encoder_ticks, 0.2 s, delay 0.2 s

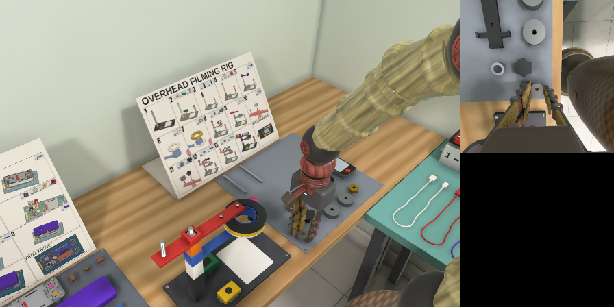R joints 19 -13 41 118 1 33 70, 369 -115 26, 0 1 -100, -100 0 0, 28. Torso joints 63. Base. Camera 32 440 795, 57 -52 -64, -67 -74 0
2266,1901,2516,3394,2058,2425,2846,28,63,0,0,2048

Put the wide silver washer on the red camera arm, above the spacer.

2259,1860,2468,3403,2057,2505,2855,20,63,0,0,2048
